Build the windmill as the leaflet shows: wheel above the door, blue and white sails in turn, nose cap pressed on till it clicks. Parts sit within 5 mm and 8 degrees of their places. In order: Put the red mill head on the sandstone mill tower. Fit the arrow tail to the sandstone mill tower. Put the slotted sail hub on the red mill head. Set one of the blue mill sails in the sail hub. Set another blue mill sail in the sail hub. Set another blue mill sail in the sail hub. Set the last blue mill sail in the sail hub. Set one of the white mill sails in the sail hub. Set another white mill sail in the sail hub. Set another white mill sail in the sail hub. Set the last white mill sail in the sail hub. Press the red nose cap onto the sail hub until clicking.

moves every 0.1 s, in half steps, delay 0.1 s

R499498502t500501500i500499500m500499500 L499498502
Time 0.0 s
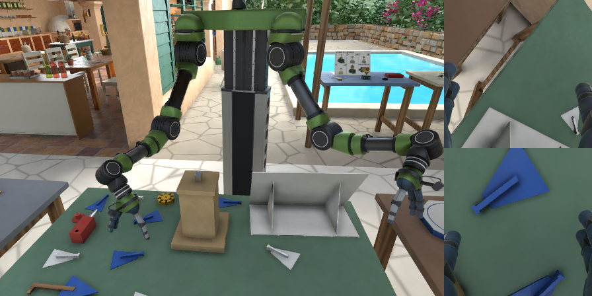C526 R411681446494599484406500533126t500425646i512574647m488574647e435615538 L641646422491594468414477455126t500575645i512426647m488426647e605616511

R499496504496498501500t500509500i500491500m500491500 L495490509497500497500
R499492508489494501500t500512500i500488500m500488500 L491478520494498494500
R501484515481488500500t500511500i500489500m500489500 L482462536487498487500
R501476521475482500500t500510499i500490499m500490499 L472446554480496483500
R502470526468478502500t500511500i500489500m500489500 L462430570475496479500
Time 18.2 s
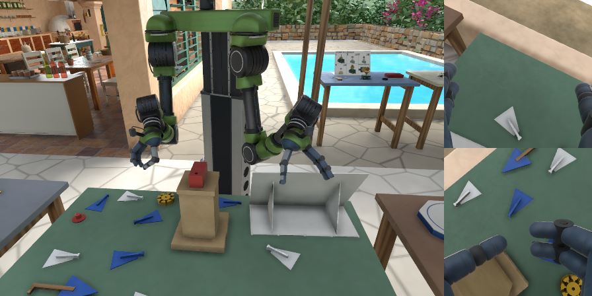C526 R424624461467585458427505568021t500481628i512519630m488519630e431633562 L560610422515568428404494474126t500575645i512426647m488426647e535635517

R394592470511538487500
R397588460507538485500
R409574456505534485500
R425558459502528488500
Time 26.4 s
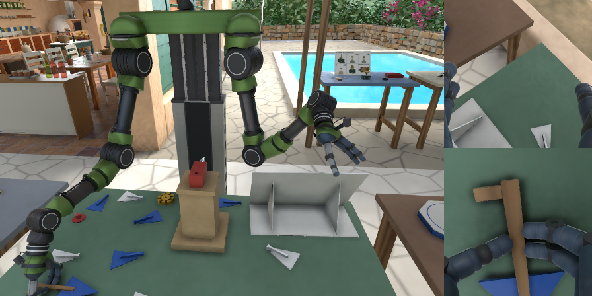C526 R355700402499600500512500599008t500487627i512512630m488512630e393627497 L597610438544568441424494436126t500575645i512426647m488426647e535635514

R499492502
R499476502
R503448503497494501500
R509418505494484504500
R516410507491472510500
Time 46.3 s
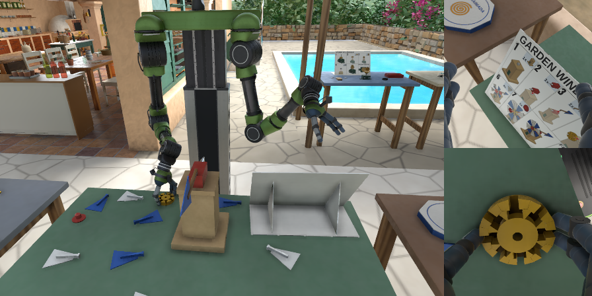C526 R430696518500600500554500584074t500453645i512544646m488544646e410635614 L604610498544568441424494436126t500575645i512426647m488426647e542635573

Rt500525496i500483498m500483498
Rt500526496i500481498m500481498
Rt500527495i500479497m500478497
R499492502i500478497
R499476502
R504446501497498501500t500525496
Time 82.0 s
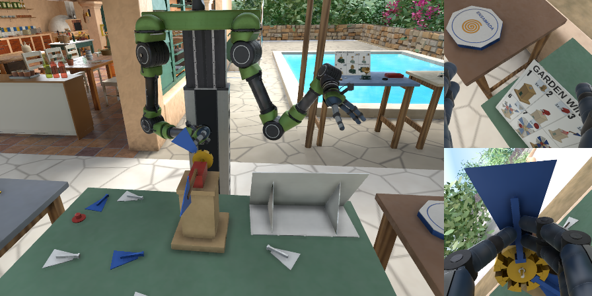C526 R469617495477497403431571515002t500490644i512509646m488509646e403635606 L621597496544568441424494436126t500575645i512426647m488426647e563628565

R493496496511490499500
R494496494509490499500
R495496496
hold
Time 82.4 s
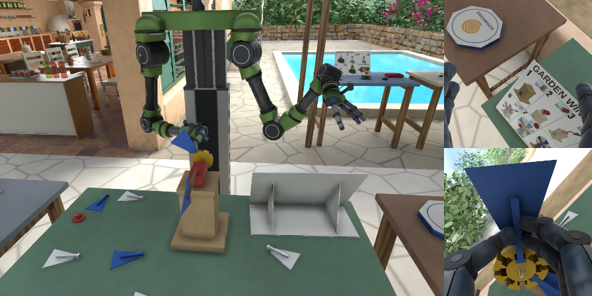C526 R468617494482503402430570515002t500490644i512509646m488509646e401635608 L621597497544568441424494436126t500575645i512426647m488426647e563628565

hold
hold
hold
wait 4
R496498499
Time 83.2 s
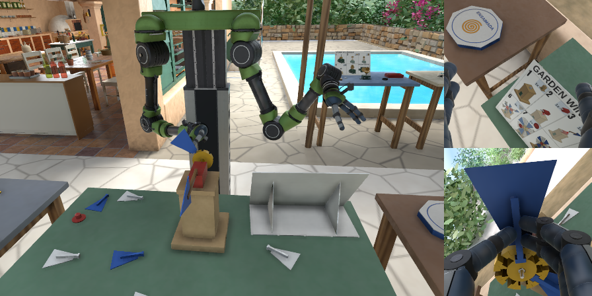C526 R468617493483504401430570514002t500490644i512509646m488509646e401635609 L621597496544568441424494436126t500575645i512426647m488426647e563628565

R496498494
R494500492
R497500491t500517492m500483492
R496500492
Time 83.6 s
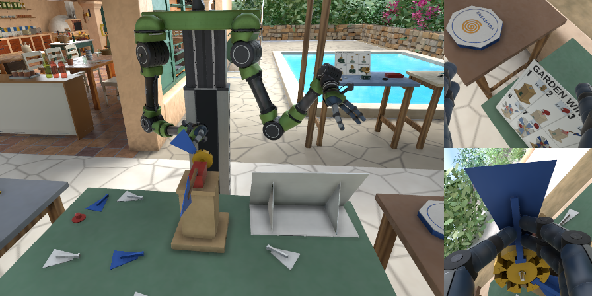C526 R468617492483504401430570514002t500490644i512509646m488509646e402635609 L621597497544568441424494436126t500575645i512426647m488426647e563628565

R497498495
R497498497
hold
hold
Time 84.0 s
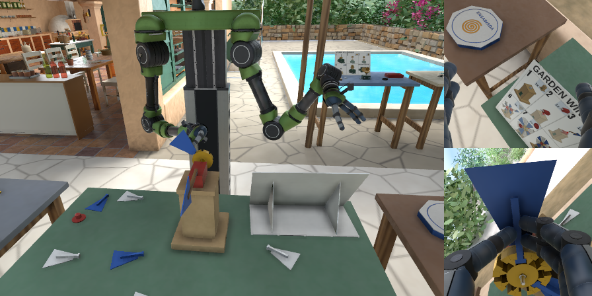C526 R468617491483504401430570514002t500490644i512509646m488509646e403635608 L621597496544568441424494436126t500575645i512426647m488426647e563628565

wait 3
R498498506
R498498508
R498500512
R498500514
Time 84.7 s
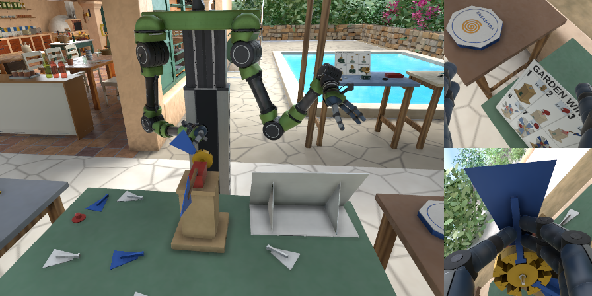C526 R468617491483504401430570514002t500490644i512509646m488509646e403635608 L621597496544568441424494436126t500575645i512426647m488426647e563628565

R499498515
R498498512
hold
hold
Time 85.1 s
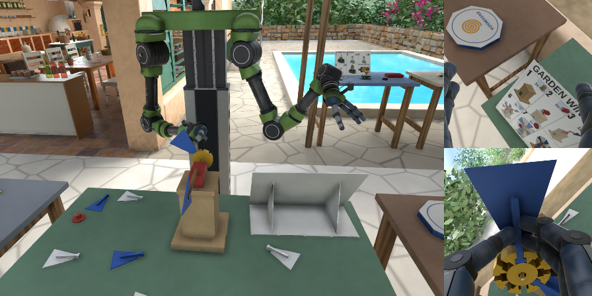C526 R468617493483504401430570514002t500490644i512509646m488509646e401635609 L621597497544568441424494436126t500575645i512426647m488426647e563628565

hold
R499500502
R501500503
hold
R501500504
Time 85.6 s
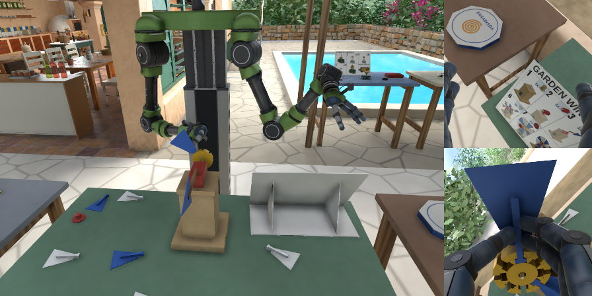C526 R468617493483504401430570514002t500490644i512509646m488509646e401635609 L621597496544568441424494436126t500575645i512426647m488426647e563628565

R498500506
R497500510
R498498508
hold
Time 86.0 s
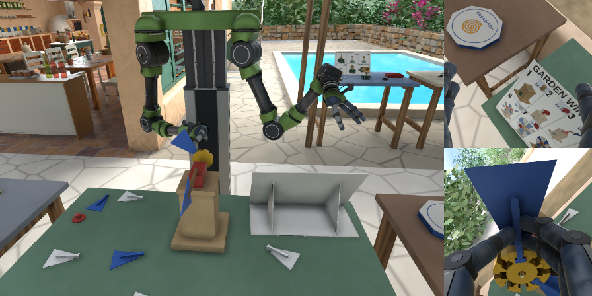C526 R468617494483504401430570514002t500490644i512509646m488509646e401634609 L621597496544568441424494436126t500575645i512426647m488426647e563628565

R499498504
hold
hold
R498498506
R498498508
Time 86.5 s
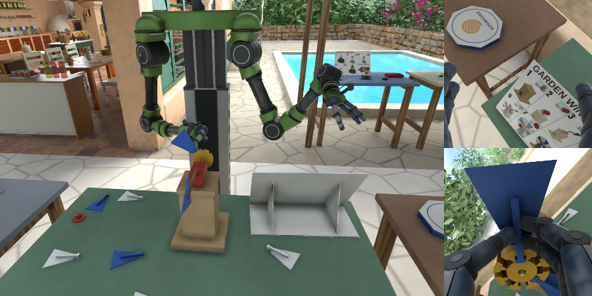C526 R469617494483504401430570514002t500490644i512509646m488509646e401634609 L621597497544568441424494436126t500575645i512426647m488426647e563628565

R499498510
R499498510
R499500510t500516492i500483492
hold
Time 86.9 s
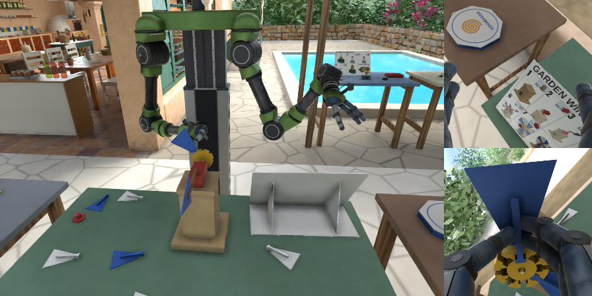C526 R469617495483504401430570514002t500490644i512509646m488509646e400634609 L621597497544568441424494436126t500575645i512426647m488426647e563628565

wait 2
R497498501
hold
R499498504
R499498508
R499500515501502498500
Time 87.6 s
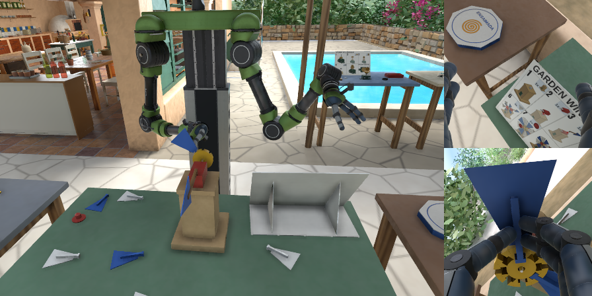C526 R469617496483504401430570514002t500490644i512509646m488509646e400634609 L621597497544568441424494436126t500575645i512426647m488426647e563628565

R498500518497504497500
R495504522495504490500
R493508521494504481500
R488514517493504470500
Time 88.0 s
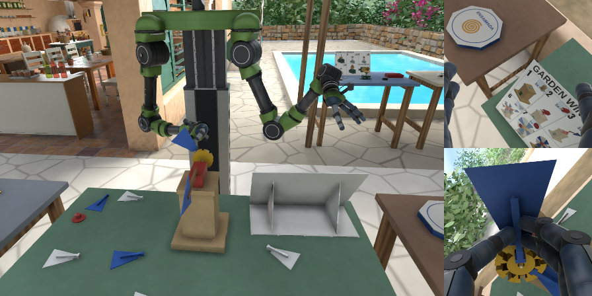C526 R469617498482503402433573515002t500490644i512509646m488509646e399634609 L621597497544568441424494436126t500575645i512426647m488426647e563628565

R487518513492504461500
R486520510489504456500
R485522508490504455500
R485522506490506453500
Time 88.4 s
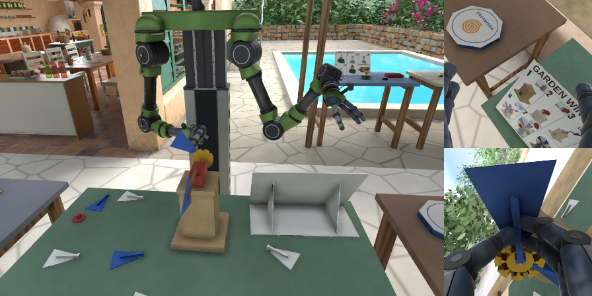C526 R467620500480502402450586512002t500490644i512509646m488509646e398634608 L621597497544568441424494436126t500575645i512426647m488426647e563628565

R488524504490506453500
R490524505490506453500
R492524504492506453500
R494524504492506453500
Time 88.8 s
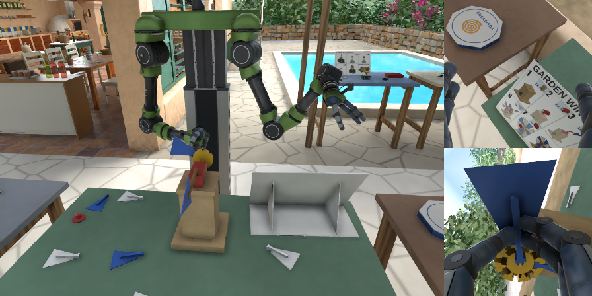C526 R465624501479503402474596508002t500490644i512509646m488509646e401635606 L621597497544568441424494436126t500575645i512426647m488426647e563628565

R495524503492506453500
R497520503493504462500
hold
hold
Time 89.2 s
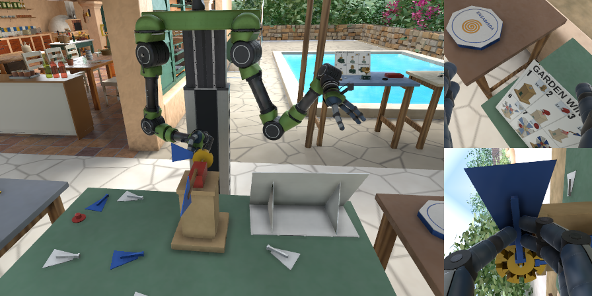C526 R465628501477505403498600505002t500490644i512509646m488509646e404636603 L621597496544568441424494436126t500575645i512426647m488426647e563628565

hold
hold
R497500495500502500500
R496500486
R497498484
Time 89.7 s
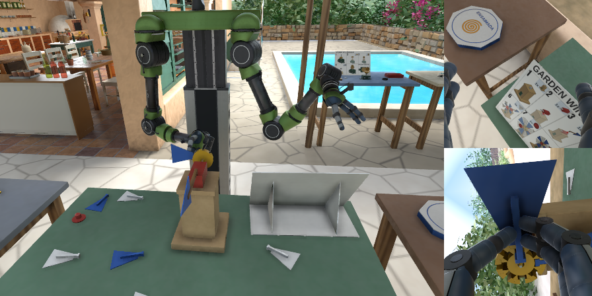C526 R464629501477505403501600505002t500490644i512509646m488509646e405636602 L621597497544568441424494436126t500575645i512426647m488426647e563628565

R496498486
R496498492
R497498495
R499498497
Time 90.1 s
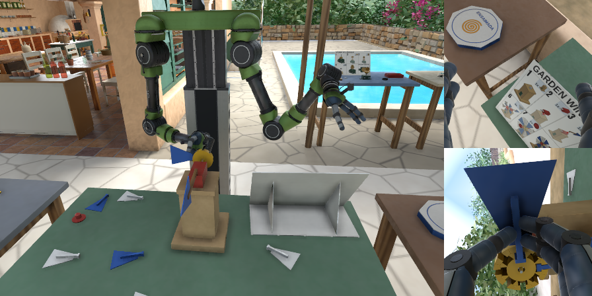C526 R464629498476505403501600505002t500490644i512509646m488509646e406636602 L621597496544568441424494436126t500575645i512426647m488426647e563628565

R499498497
R501500498501498498500
R499500497501496498500
R497500497498490499500
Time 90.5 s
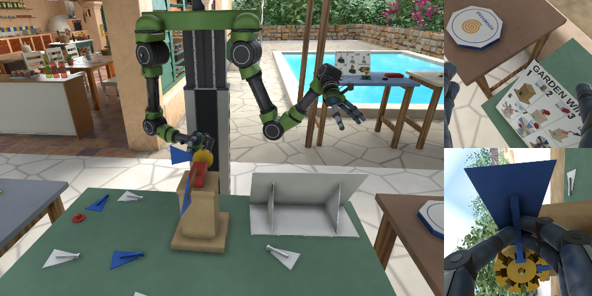C526 R464629497476505403501600505002t500490644i512509646m488509646e407636602 L621597497544568441424494436126t500575645i512426647m488426647e563628565

R495498496498486499500
R493498496500486500500
R493500496500486500500
hold
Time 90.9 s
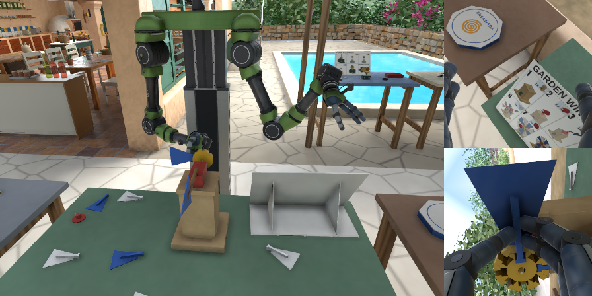C526 R464629496482505402501600505002t500490644i512509646m488509646e405636603 L621597497544568441424494436126t500575645i512426647m488426647e563628565

hold
hold
hold
R495498496
R495498490
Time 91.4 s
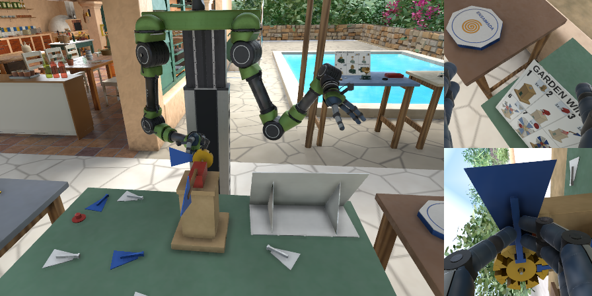C526 R464629496486505401500600505002t500490644i512509646m488509646e404635605 L621597496544568441424494436126t500575645i512426647m488426647e563628565

R494498485
R496498486
R497498489
R497498491
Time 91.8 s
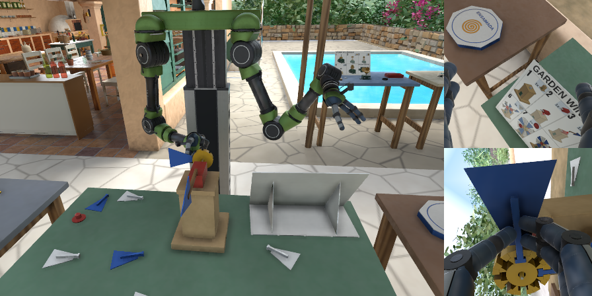C526 R463629494486505401500600505002t500490644i512509646m488509646e405636605 L621597497544568441424494436126t500575645i512426647m488426647e563628565

R496498492
R497500495
R497500495
hold
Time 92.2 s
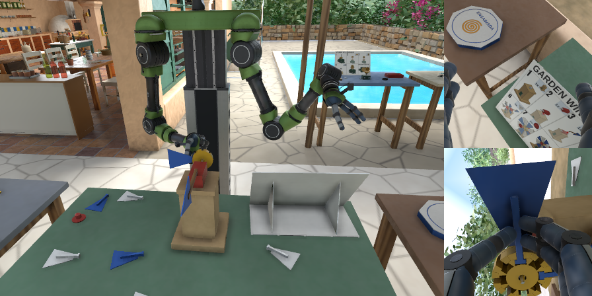C526 R463629492486505401500600505002t500490644i512509646m488509646e405636604 L621597497544568441424494436126t500575645i512426647m488426647e563628565

hold
hold
Rt500512495i500487494m500488495
R498498499t500504498i500495498m500496498
R499498502t500499500i500501500m500501500
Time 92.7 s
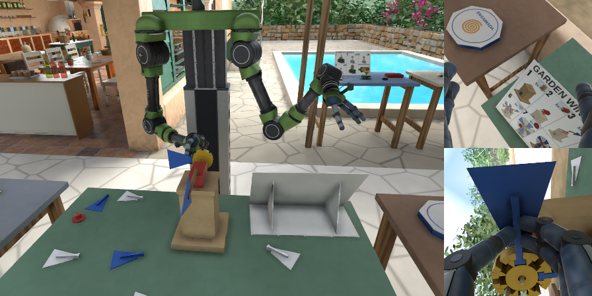C526 R463629492487505401500600505002t500490644i512509646m488509646e406636604 L621597497544568441424494436126t500575645i512426647m488426647e563628565

Rt500498500i500502500m500502500
Rt500497500i500503500m500503500
R500498506t500496500i500504500m500504500
R501498517t500495501i500505500m500507501
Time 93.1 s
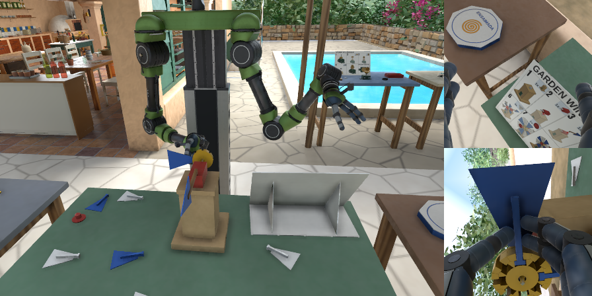C526 R463629492486505401500600505007t500487644i512512647m488511646e406636604 L621597496544568441424494436126t500575645i512426647m488426647e563628565

R500498534501502498500t500497501
R490498562504506493500m500503500
R477498583507512485500t500499500
R456502576514518477500
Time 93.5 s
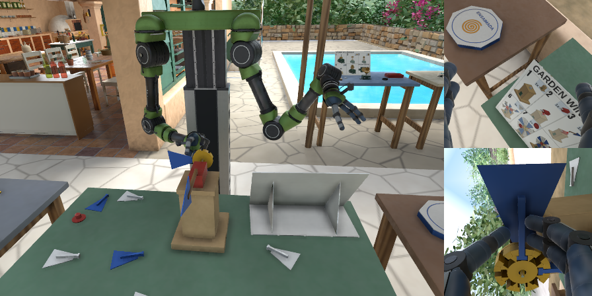C526 R463628496486505401502600505017t500483645i512516647m488517647e403635605 L621597496544568441424494436126t500575645i512426647m488426647e563628565

R438508553518524470500
R426516526521528467500
R420520512522530465500
R419524503524530466500
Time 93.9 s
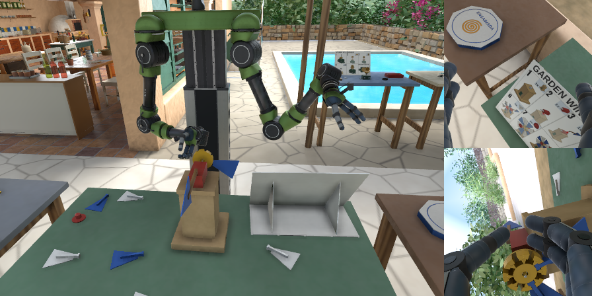C526 R456629506478515404514598512017t500482645i512517647m488517646e397634606 L621597497544568441424494436126t500575645i512426647m488426647e563628565

R418528500524530466500
R416530500524532466500
R413532501525532468500
R411534502525532468500
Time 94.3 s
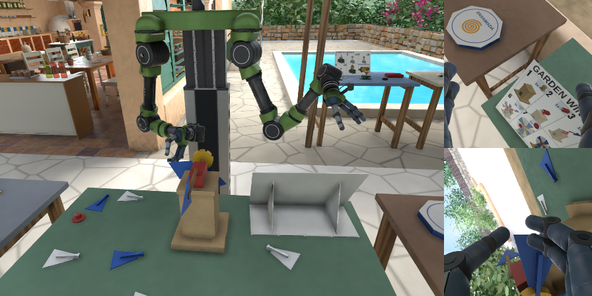C526 R441635506466535413538590521017t500482645i512517647m488517646e397634609 L621597497544568441424494436126t500575645i512426647m488426647e563628565

R408536504525532468500
R406536505523532468500
R405536507523534468500
R405538509523534470500
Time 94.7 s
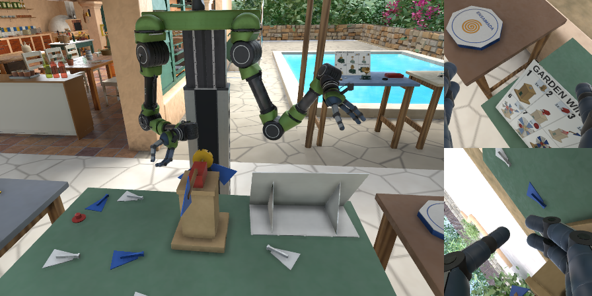C526 R427641506460553426557578525017t500482645i512517647m488517646e399633613 L621597497544568441424494436126t500575645i512426647m488426647e563628565

R404538511523534470500
R402540510523532470500
R401540512523532468500
R400540511523532468500
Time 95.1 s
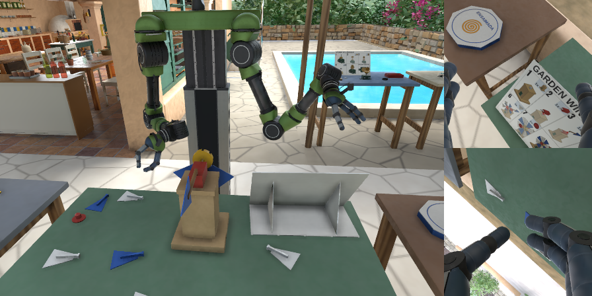C526 R411648507458569442574563522017t500482645i512517647m488517646e403633617 L621597497544568441424494436126t500575645i512426647m488426647e563628565

R395542512523532468500
R393542511521532467500
R391544513519532466500
R393546513519532466500
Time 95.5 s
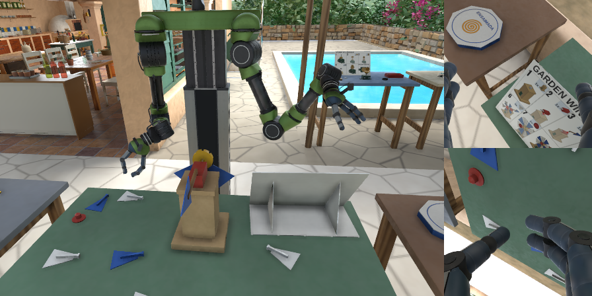C526 R395655509463584459588546515017t500482645i512517647m488517646e412634617 L621597497544568441424494436126t500575645i512426647m488426647e563628565

R394550514519532466500
R399552513521532467500
R403552514521532467500
R408552516523532468500
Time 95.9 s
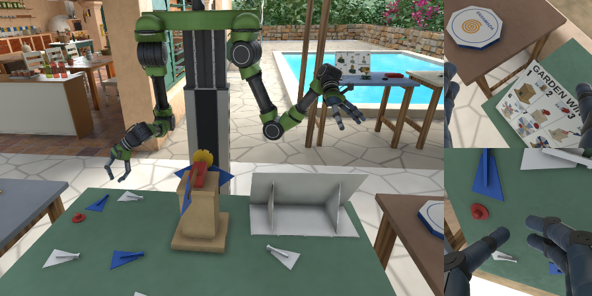C526 R378664511475593475596527503017t500482645i512517647m488517646e419636609 L621597497544568441424494436126t500575645i512426647m488426647e563628565

R412550519523532468500
R415550523521530467500
R417552523519530466500
R429556523516524471500
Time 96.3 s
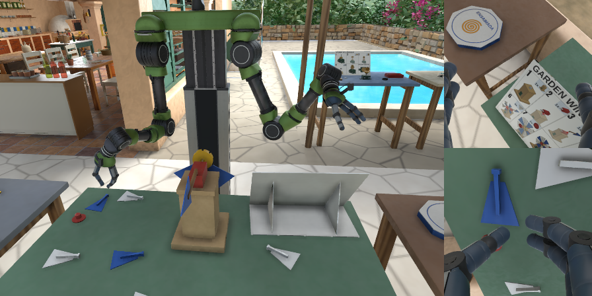C526 R364672514490599490599509488017t500482645i512517647m488517646e418637596 L621597496544568441424494436126t500575645i512426647m488426647e563628565

R446558518511518478500
R468544515506512487500
hold
R494508504501502498500
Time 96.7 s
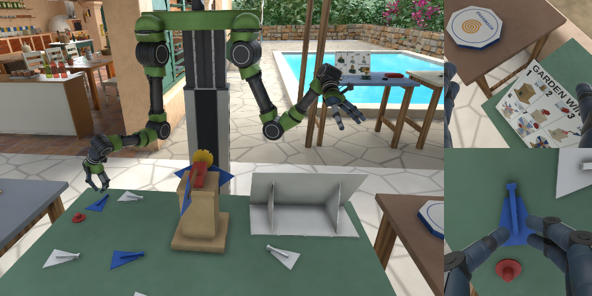C526 R355682517504600498597496476017t500482645i512517647m488517646e413637588 L621597496544568441424494436126t500575645i512426647m488426647e563628565

hold
hold
hold
hold
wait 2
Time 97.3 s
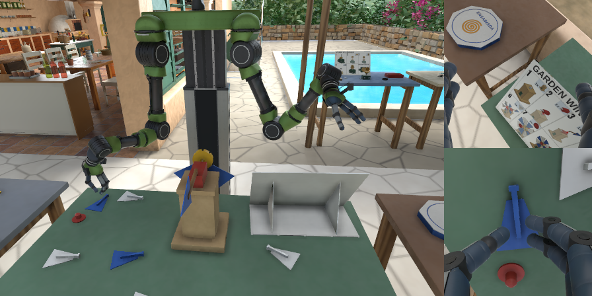C526 R354683517504600499597495475017t500482645i512517647m488517646e413637587 L621597497544568441424494436126t500575645i512426647m488426647e563628565

R502500501
hold
hold
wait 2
R499522504
